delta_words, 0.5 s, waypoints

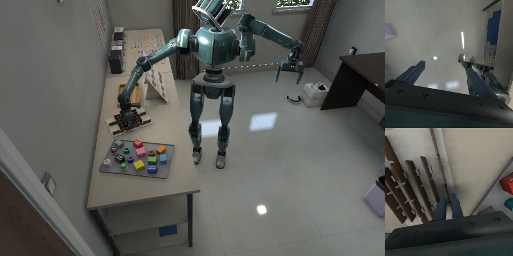R -438 1118 1254, 0 100 0, 49 0 -87, 13. L 562 768 1240, 0 100 0, -98 0 21, 110. Base. Camera 1984, 0 68 73, 100 0 0

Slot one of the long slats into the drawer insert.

R left 1 down 33 away 2 tipaway 1 tipleft 1 L right 0
